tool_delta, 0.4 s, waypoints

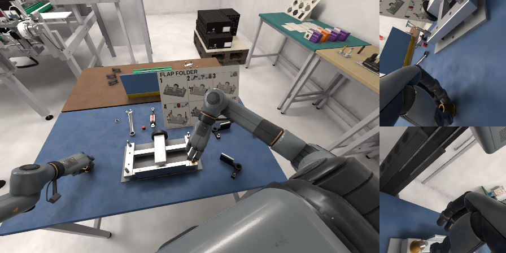R 21 526 300, -25 97 -2, -35 -11 -93, 31, tips 17 23 124, 26 70 125, 6 71 125, -13 40 66. L -462 635 285, -29 93 24, -65 0 -76, 12, tips 16 -31 124, 25 -59 125, 6 -59 124, -13 -40 66. Base. Head -27 50. Camera 657, 0 77 64, 100 0 0

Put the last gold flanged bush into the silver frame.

R500500500500500500501t500500500i500500500m500501500r500500500 L492500481500500500488t501495499i500503499m500501499r500499496
